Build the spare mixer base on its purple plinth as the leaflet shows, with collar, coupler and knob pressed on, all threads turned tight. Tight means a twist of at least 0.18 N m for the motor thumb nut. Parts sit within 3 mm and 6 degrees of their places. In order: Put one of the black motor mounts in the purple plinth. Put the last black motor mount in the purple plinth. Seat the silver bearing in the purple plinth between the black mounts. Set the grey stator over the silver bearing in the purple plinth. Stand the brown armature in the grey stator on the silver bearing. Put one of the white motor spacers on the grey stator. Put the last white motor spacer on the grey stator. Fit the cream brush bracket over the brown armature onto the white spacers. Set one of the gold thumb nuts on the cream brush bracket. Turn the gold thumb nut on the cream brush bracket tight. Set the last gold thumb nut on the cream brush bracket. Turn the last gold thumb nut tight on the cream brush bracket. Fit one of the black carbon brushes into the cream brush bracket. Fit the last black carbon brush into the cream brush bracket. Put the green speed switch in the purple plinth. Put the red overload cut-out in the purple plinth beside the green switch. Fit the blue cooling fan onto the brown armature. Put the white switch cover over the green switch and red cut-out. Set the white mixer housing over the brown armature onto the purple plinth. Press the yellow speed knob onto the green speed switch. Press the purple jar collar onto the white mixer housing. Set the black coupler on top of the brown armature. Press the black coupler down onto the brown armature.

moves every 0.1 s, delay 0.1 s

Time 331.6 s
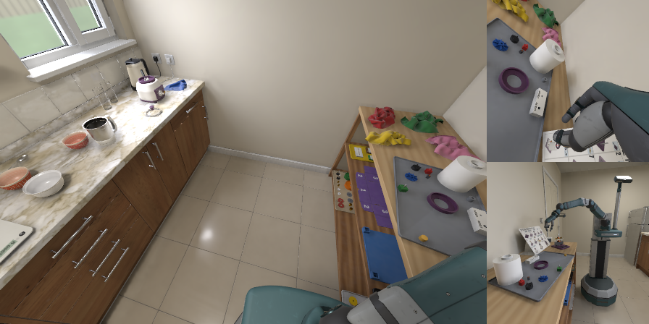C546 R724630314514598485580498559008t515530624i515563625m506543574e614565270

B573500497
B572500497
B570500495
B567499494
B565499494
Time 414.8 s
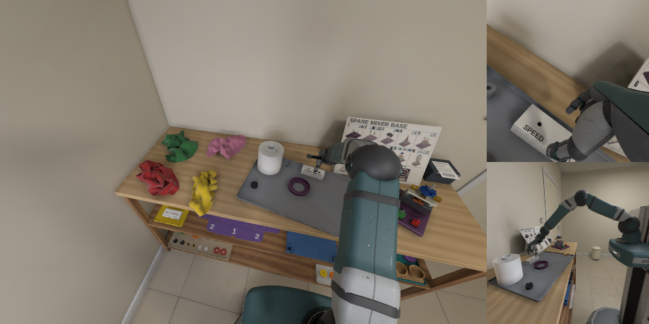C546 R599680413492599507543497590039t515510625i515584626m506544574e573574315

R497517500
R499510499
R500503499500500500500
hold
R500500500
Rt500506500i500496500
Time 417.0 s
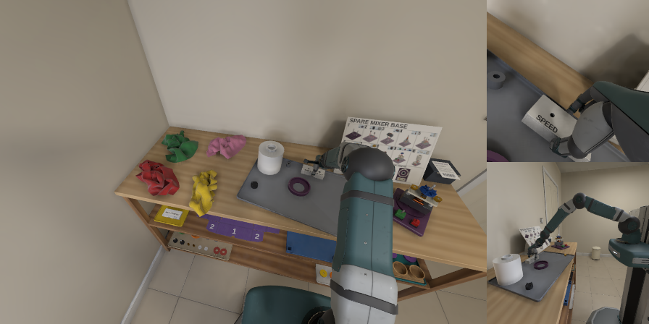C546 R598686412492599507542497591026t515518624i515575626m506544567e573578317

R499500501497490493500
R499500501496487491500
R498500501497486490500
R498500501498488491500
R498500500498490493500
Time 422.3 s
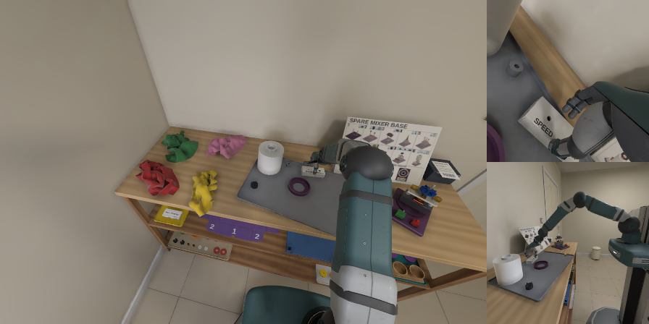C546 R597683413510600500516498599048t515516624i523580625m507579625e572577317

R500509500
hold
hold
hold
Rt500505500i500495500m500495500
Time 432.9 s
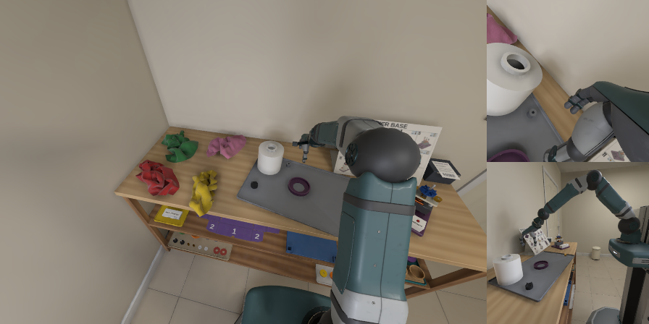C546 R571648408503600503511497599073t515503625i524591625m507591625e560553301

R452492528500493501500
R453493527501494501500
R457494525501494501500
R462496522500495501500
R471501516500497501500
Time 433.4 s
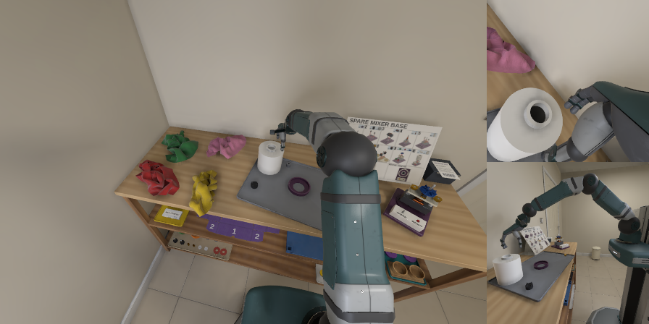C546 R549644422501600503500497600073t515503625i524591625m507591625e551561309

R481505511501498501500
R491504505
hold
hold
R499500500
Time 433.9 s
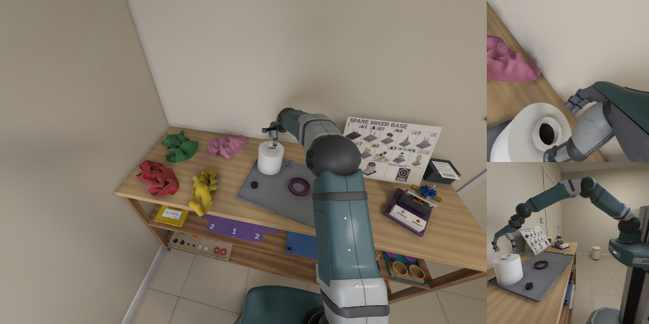C546 R540646427500600503496497600073t515503625i524591625m507591625e548566313

R499502500
R500512500
R500522499
R499523499
R499518500
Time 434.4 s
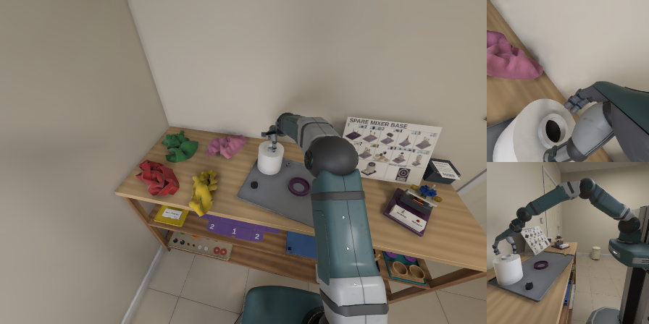C546 R540652427500600503496497600073t515503625i524591625m507591625e548567314

R500511500
hold
hold
Rt500505500i500495500m500495500
hold
Ri500495500m500495500
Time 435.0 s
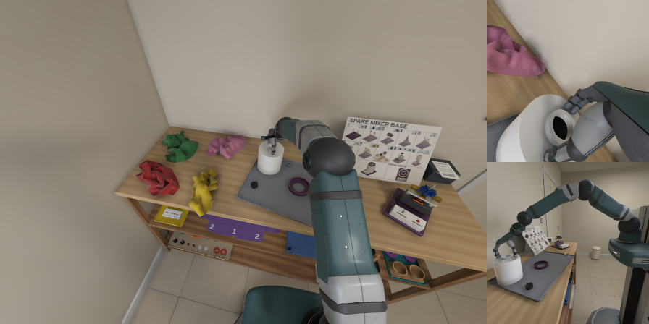C546 R540656427500600503496497600072t515503624i523590625m507590625e548569315

Rt500505500i500495500m500495500
Ri500495500m500495500
Rt500505500i500495500m500495500
Rt500505500i500495500m500495500
Rt500505500i500501500m500501500
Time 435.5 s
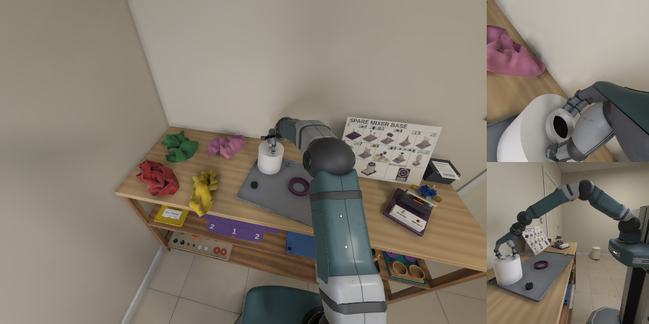C546 R540655427500600503496497600058t515509624i524582626m507582625e548569315

Rt500505500
Rt500505500i500502500m500502500
Rt500505500
Rt500505500
hold
Rt501510499i500495500m500494499
Rt501522496i499488499m499488498
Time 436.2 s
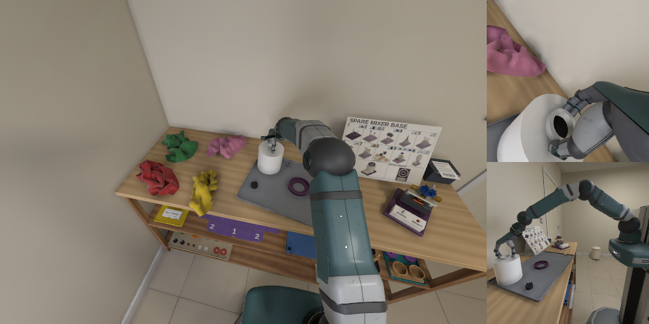C546 R540655427500600503496497600053t515515624i524583626m507583625e548569315

Rt502531492i499483498m499483496
hold
Rt502531491i499482497m500482496
hold
Ri498482497
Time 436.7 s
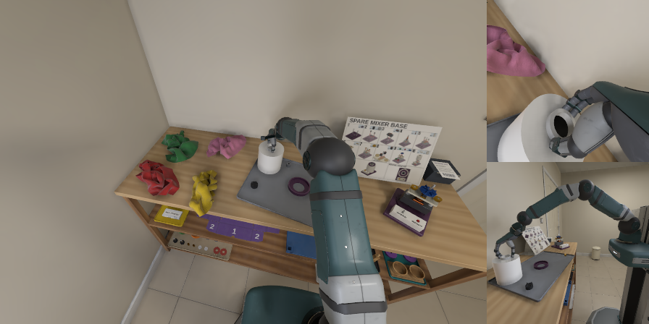C546 R540655427500600503496497600047t515518624i524581625m506581625e548569315

hold
R501498499
R503487498
R508474497501501500500
R521469491501503500500
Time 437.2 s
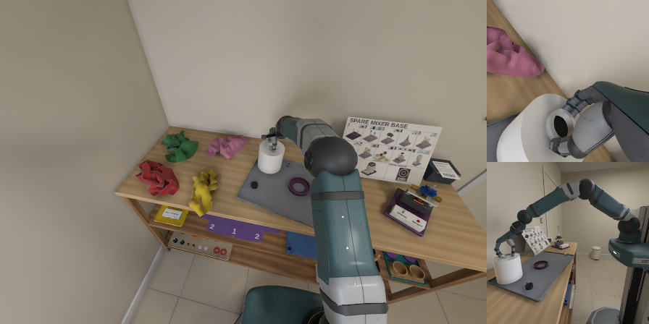C546 R541652426500600503497497600047t515518624i524580625m506581625e548568314

R535471485500505500500
R544476481499507500500
R547482480500508500500
R548486479500508500500
R548487479499508500500
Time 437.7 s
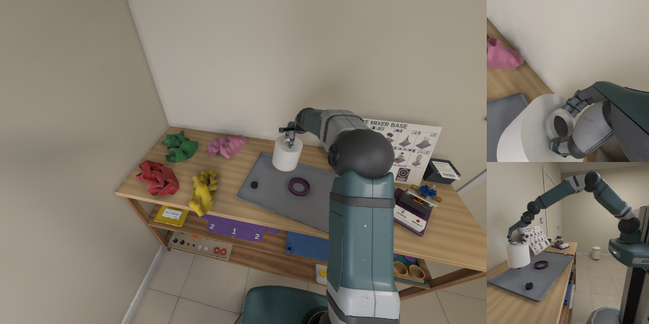C546 R561640417500600504508496600047t515518624i524580625m506580625e555557305

R549486480499508500500
R549486480500509500500
R549486479500509500500
R549486479500509500500
R549487479500509500500
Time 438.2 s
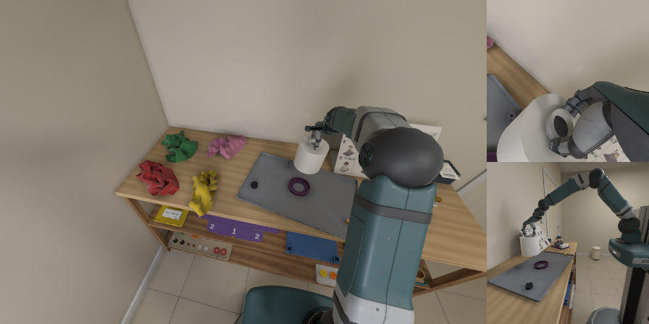C546 R584633407500600504523497597047t515518624i524580625m506580625e563550296

R549487479500509500500
R550486479499509499500
R549486479499508499500
R549486479500509500500
R549486479500509500500
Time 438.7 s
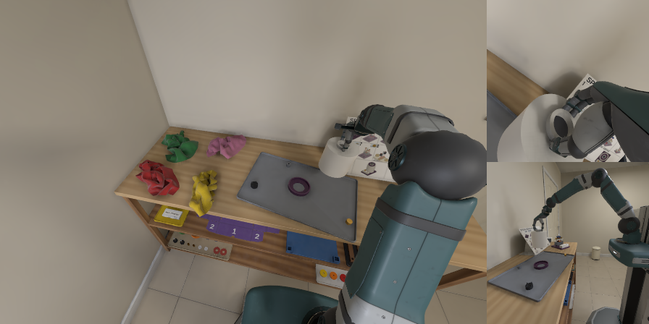C546 R612625395501600503540497592047t515518624i524580625m506580625e569546289

R549486479500509500500
R549487479500509500500
R549487478500509500500
R549486478500509499500
R549486478500508499500
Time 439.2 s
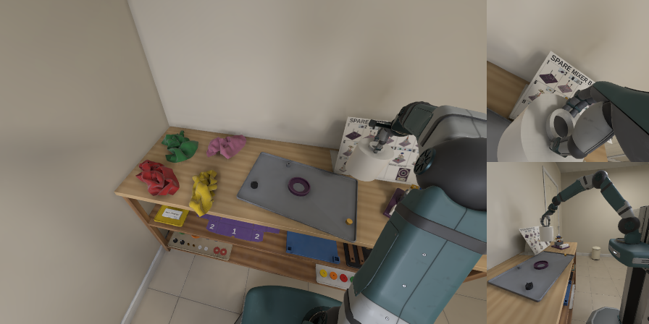C546 R638618384501600503556497583047t515518624i524580625m506580625e576546285

R549486479500508500500
R549486479500509500500
R549487478500509500500
R549487478500508500500
R548486479500508499500
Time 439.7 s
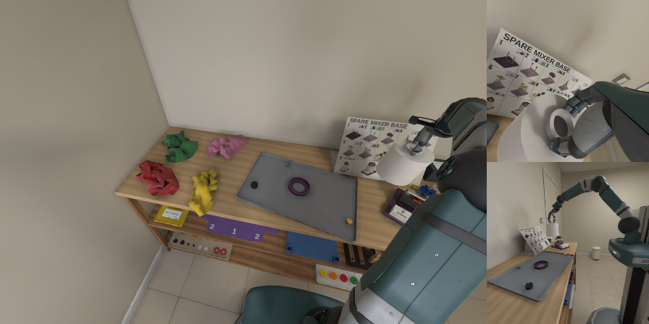C546 R661612373501600503567497574047t515518624i524580625m506580625e585549283

R548486479500508499500
R548487478500507499500t503532490
R545491479500507500500
R540496482500506500500
R529504487500504499500
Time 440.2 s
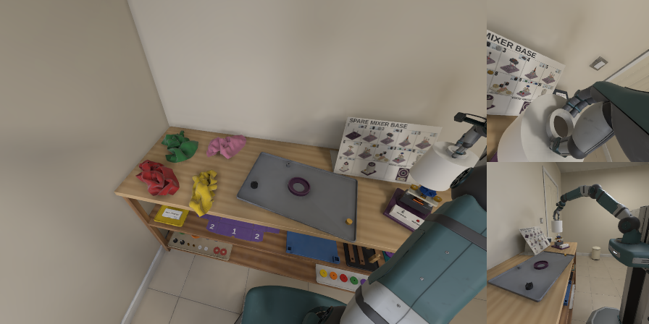C546 R689605361502600502578497563047t515518624i524580625m506580625e598557283

R517511492500502499500
R507508496
R502502498500501500500
hold
hold
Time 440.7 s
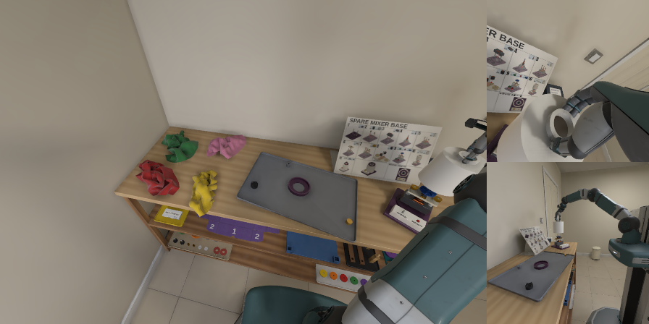C546 R695609358502600502580497560047t515518624i524580625m506580625e603561284

R500510500500499499500
R499520500499498499500
R499525500
R500526500
R500527500
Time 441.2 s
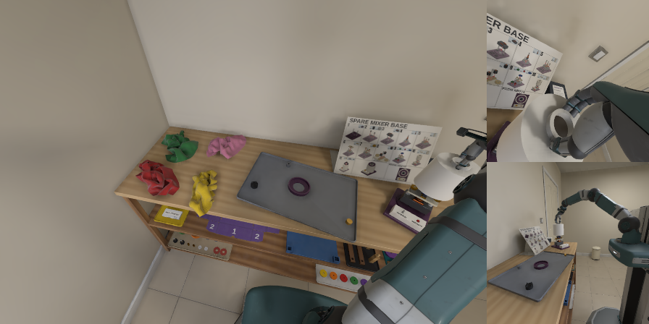C546 R695617358503600501579497561047t515518624i524580625m506580625e603561284

R500526500
R500526500
R500526500
R500526500
R500526500
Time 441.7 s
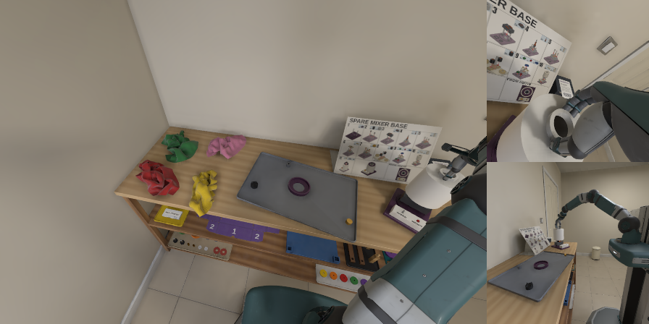C546 R696632359503600501579497561047t515518624i524580625m506580625e604564285

R499527500
R500525500
R500523500
R500518500
R499510499
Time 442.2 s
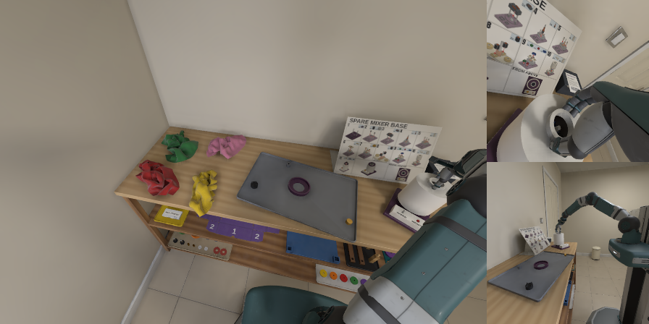C546 R696646359503600501579497561047t515518624i524580625m506580625e606567286

hold
R500499500
hold
hold
R500501499
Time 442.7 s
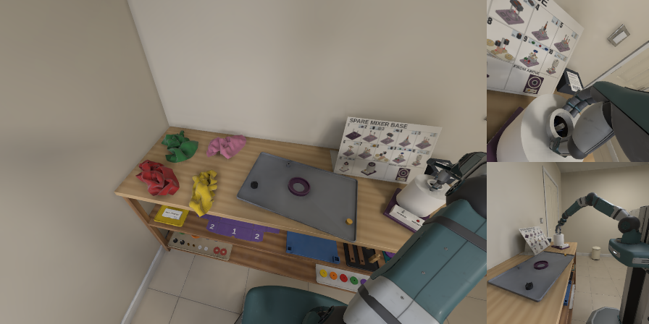C546 R695648359503600501579497561047t515518624i524580625m506580625e607568287

R500503499
R500504500
R500504500
R500504500
R500503500
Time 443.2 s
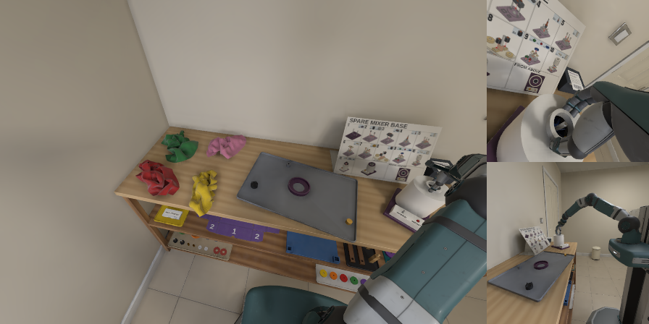C546 R696650358503600501579497561047t515518624i524580625m506580625e607569287

R500502500
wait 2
Rt502524494i498487498m500487497
Rt501508499i499495500m500495499
Rt500499500i500501500m500501500
Rt500497500i500503500m500503500
Rt500496500i500505500m500505500
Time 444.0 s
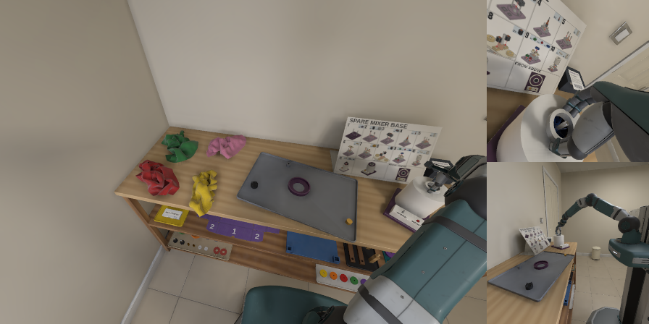C546 R696651359503600501579497561049t515517624i524581626m506581625e607569287

Rt500491500i500508500m500508500
Rt500493500i500503500m500504500
Rt500496500i500499500m500499500
Rt500499500i500497500
Rt500501500
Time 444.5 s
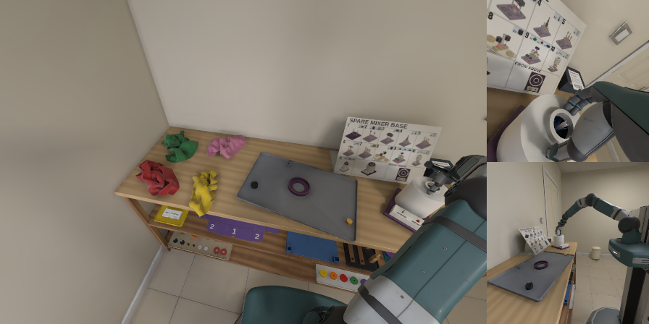C546 R696651359503600501579497561064t515508624i524586626m506587625e607569287

Rm500499500
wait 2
R500490500
R500482500
R499486500
hold
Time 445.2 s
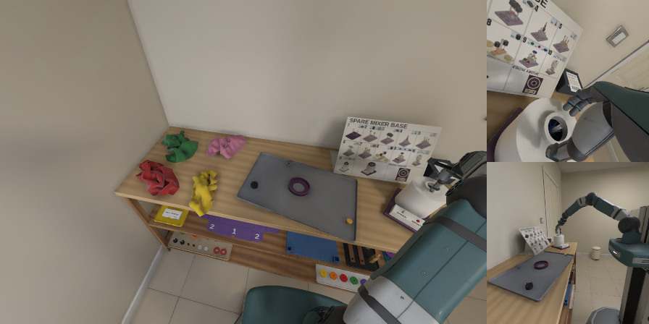C546 R696646359503600501579497561062t515509624i524585626m506585625e607568287

R500500500
hold
hold
R500500500t500498500i499503500m500494498
Rt500492501i497510501m499478489
Rt500484500i494516499m499466472
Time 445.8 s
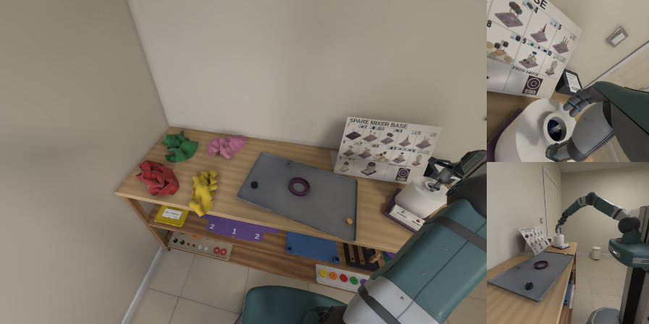C546 R695646359503600501579497561062t515507624i523587626m506581624e606567286

Rt500483499i493516498m500468458
Rt500488498m502482467
hold
Rm500498493
Rm500500494
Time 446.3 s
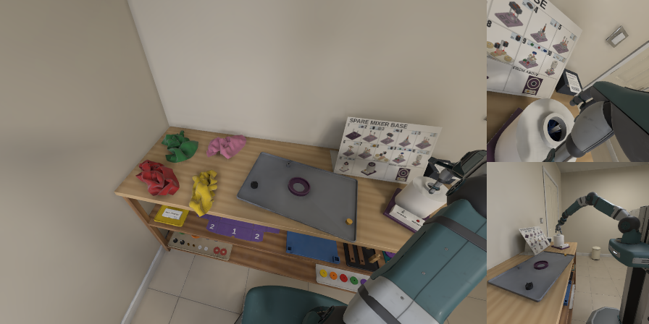C546 R696646359503600501579497561071t515488623i516606624m506544579e606567286

Rm500500496
hold
hold
R496489499500499499500t500510502i499484502
R489479498499497498500t500511502i499482502
R474485494498493497500t500514501i500486501
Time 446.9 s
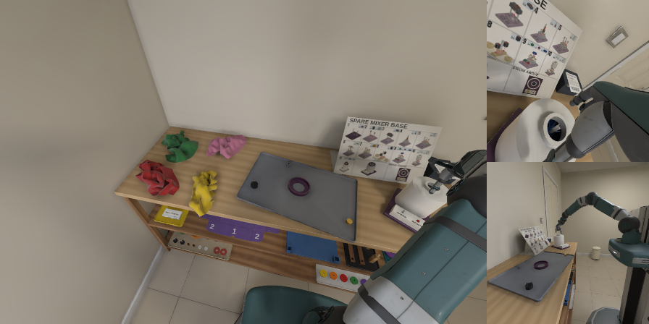C546 R695645358503600501579497562067t515490624i515601625m506543575e605566286

R460500491496490496500t500510500i500490500
R454512491496489495500t500508499i500490499
R454518491496488495500t500509500i500490500
R453521491496488495500t500510500i500494500
R454521491496488495500t500510500i500495500
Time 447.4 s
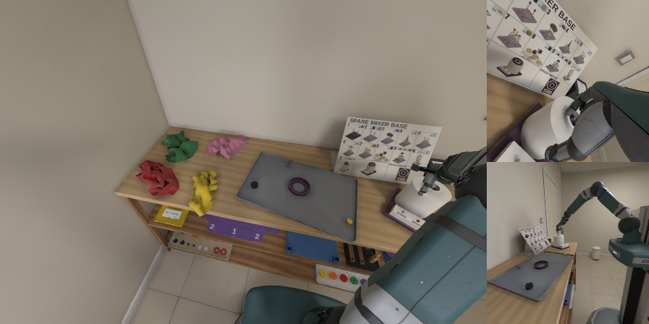C546 R675645354512599497566494575038t515508625i515579625m506543575e594552281

R454520491496488495500t500509500i500496500
R454520491496488495500t500501499i500494499m500500499
R453521491496487495500t501511498i502484497m500500497
R453521491496487495500t500504499i500496499m500501500
R454520491496487495500t501516497i501488497m500500499
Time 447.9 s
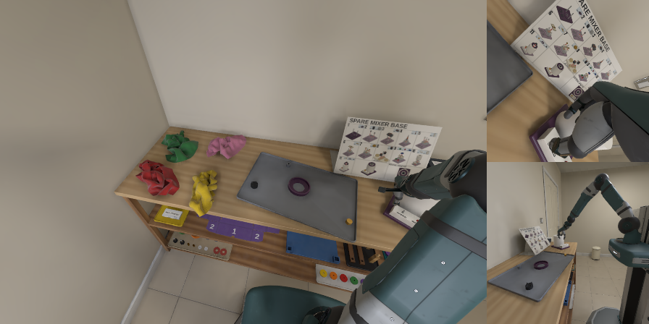C546 R651656349524597494546494589021t515520624i516568624m506543573e584545278

R454521491496486495500t500497501i499508502m500500502
R453522490496486495500
R454521491497486495500
R458522492498487495500
R464524493498489495500
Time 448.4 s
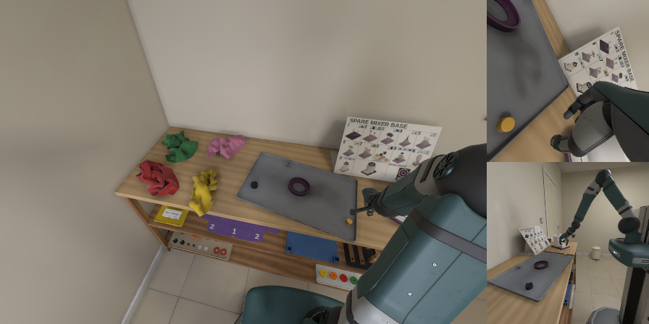C546 R627667343536593495521497598021t515522624i515572626m506544574e577543279

R476524496499492497500
R486521498499496499500
R494512500499498500500
R498504500
hold
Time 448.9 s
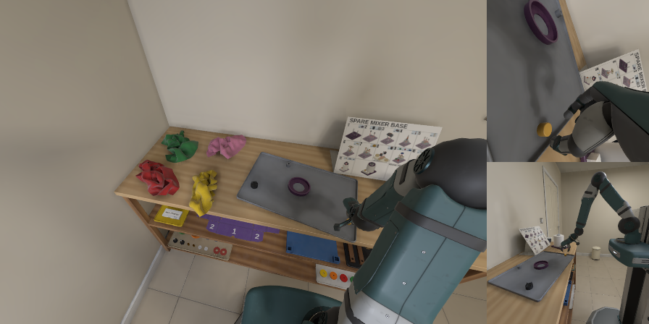C546 R616678341541591498508498600022t515521624i515572626m506544574e578547286

R499500500
hold
R500500500
R502504500
R504510500500501500500
R505514501
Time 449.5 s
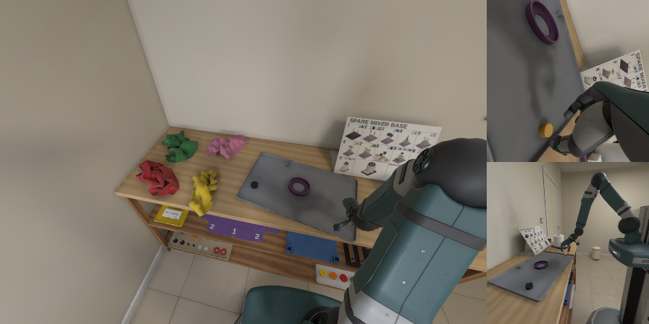C546 R616679341541591498508498600022t515521624i515572626m506544574e578547287

R505515501501501500500
R504516500
R502515500500501500500
R501511500
R500505500
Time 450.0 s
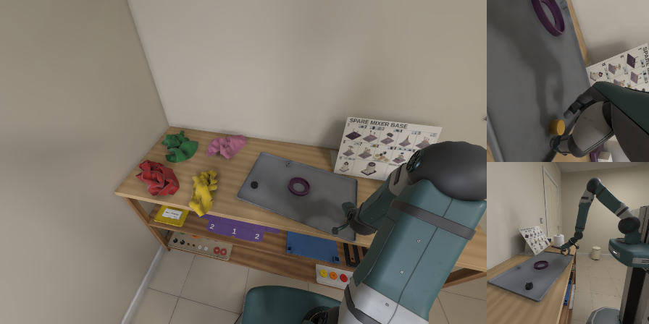C546 R618687341541591498510498599022t515521624i515572626m506544574e583554292

hold
hold
R500500500t500506500i500494500
hold
Rt500506500i500494500
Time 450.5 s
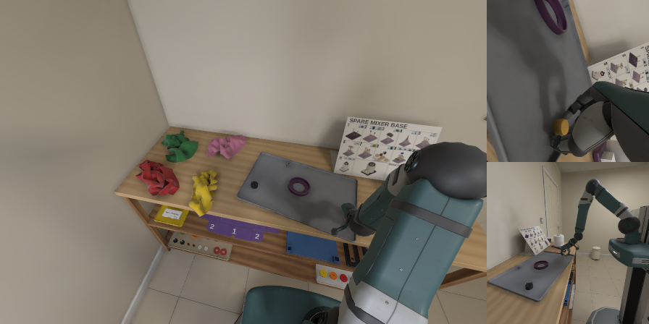C546 R618688341541591498510498599018t515523624i515570626m506544574e583555293

Rt500505500i500494500
Rt500504500i500494500
Rt500504500i500493500
Rt500504499i500494498
Rt501514496i502486495m500500497
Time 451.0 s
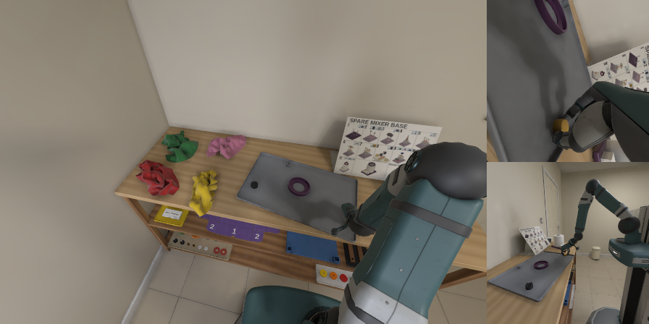C546 R618688341541591498510498599010t515528625i515563626m506544574e583555293

Rt502524492i504478491
Rt503526490i505476489m500500497
Rt503526490i505475489m500500497
Rm500500497
Rm500500497
Rm500500497
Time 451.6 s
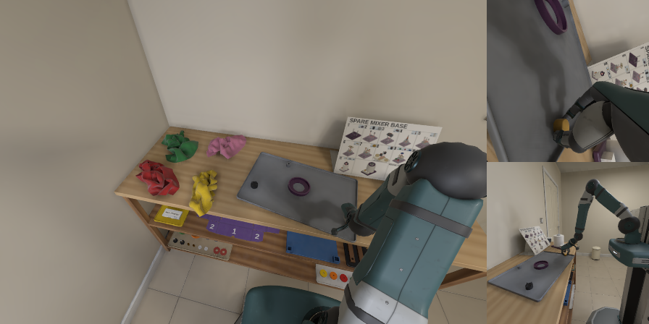C546 R618688341541591498510498599007t515530624i515561625m506544569e583555293

hold
R503494500t502525491m500500497
R509485501500502500500
R520479502500504500500m500500497
R533480503500506500500
R543483504500507500500
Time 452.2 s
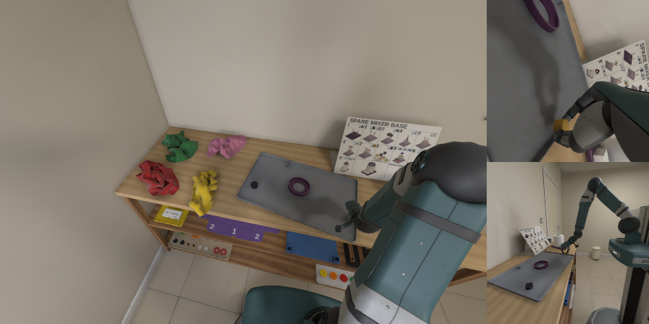C546 R622683342541591497513498599007t515530624i515561625m506544565e583551289

R547486505499508500500m500501499
R548487504499508501500
R548488504500507500500
R548488504500506499500
R548488504500506500500
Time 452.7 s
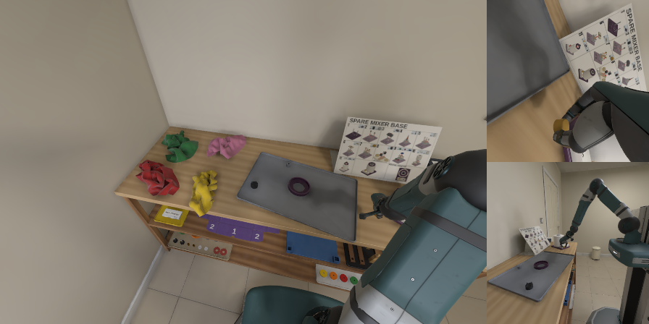C546 R646675344539592490527499596008t515530624i515561625m507545563e589552285

R546489503500506500500
R542490503500505500500
R535491503500504500500
R527493502500503500500
R517495501
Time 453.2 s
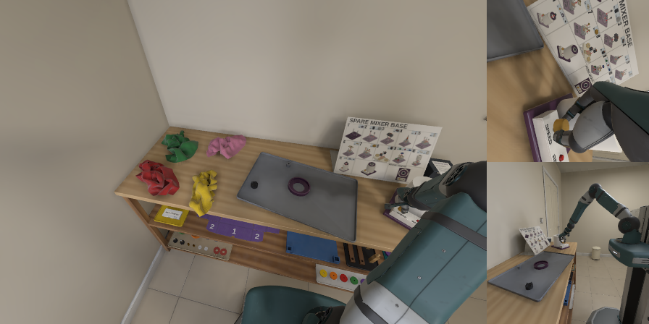C546 R669670346537592486536500593008t515530624i515561625m507545563e597557284

R507498499500501499500
hold
hold
R500500500
R500502501
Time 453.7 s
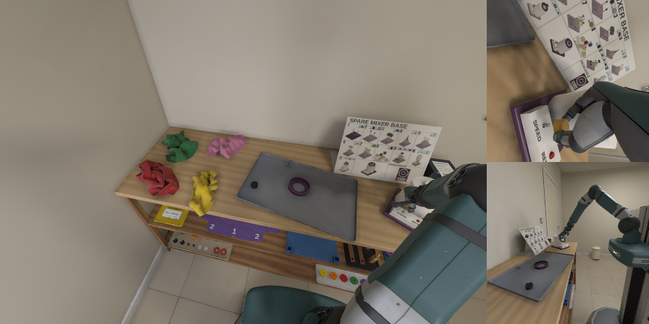C546 R674668346537592486538499593008t515530624i515561625m507545563e598558284

R501506502501501501500
R501509502501502501500
R501509502501502501500
R501507502
hold
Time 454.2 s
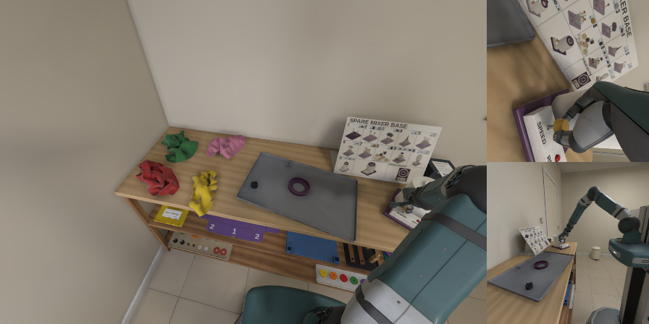C546 R674672347535593486540498592008t515530624i515561625m507545563e600560286

R500500500500500500500
hold
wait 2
R500501500
R500501500499499500500
R501501500
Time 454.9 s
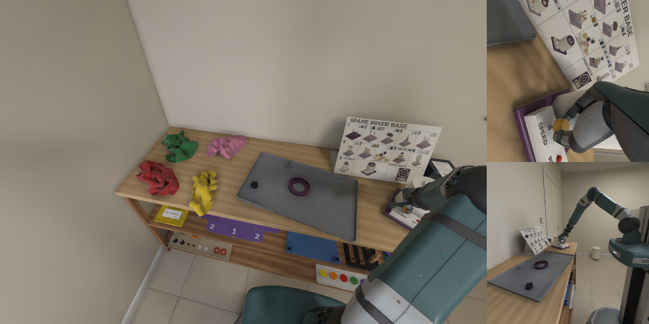C546 R674673347535593486540499592008t515530624i515561625m507545563e600561286

R500502500
R500504500
R500505500
R500504500
R500504500
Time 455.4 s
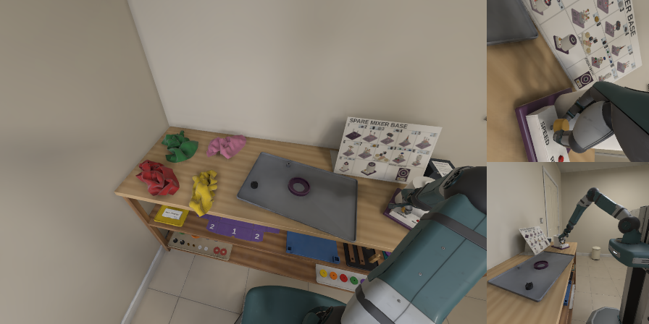C546 R674674347536592486539499592008t515530624i515561625m507545563e601562287

R500505500
R500504500
hold
hold
R500503499t503530488i506471487
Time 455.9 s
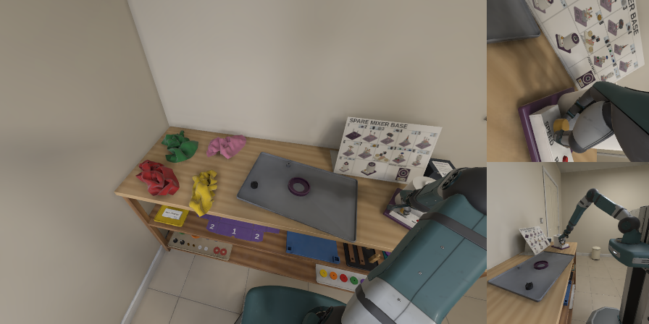C546 R674676347535592486539499592008t515530624i515561625m507545563e601563287

R500507499t505540480i508462478
R499508500t505541479i508461477
R499511500t506542478i509460476
R499514499
R499516499
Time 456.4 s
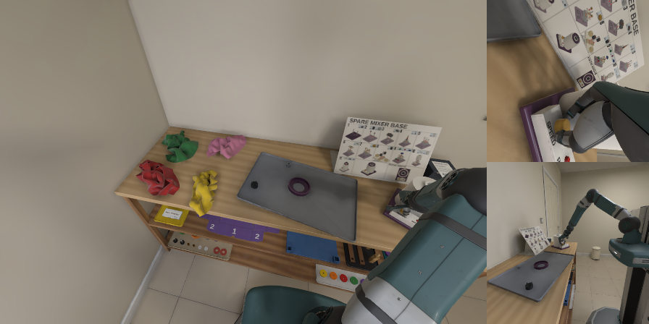C546 R675677347536592486539498592007t513531624i516561625m507545563e602563288

R500516499
hold
hold
R500512499
R500507499
R501503500
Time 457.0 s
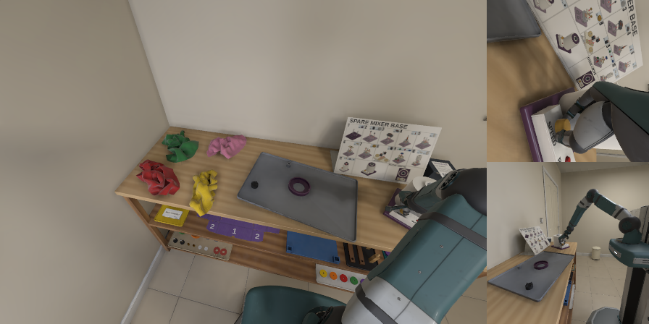C546 R675677348537592487539497592007t512531624i516561625m507545563e603564288

R501499500
hold
hold
R500500499
hold
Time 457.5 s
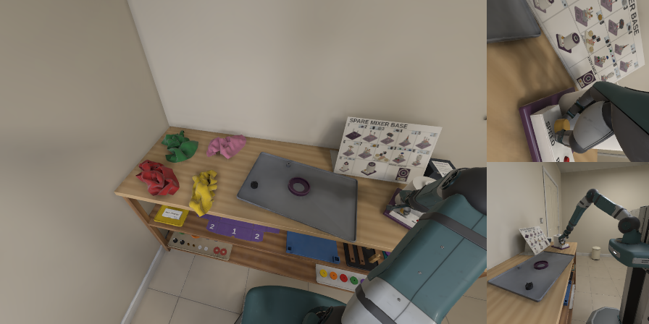C546 R674677347536592486539499592007t513531624i516561625m507545563e602563287

hold
Rt505532486i507468484
Rt501512497i502488496
Rt500499500i500501500
Rt500497500i500503500
Rt500496500i500504500
Rt501494500i500506500m500498503
